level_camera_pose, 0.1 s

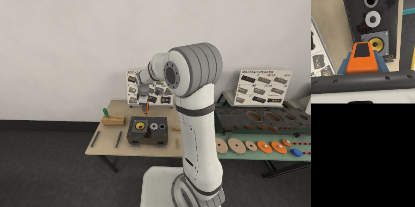R -72 521 498, -1 100 2, -11 2 -99, 42. Base. Head 2 44. Camera 816, 0 70 72, 100 0 0
R482630374499600502489502401042 B500500500 E500500

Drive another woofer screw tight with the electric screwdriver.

R482627370499600502489502401032
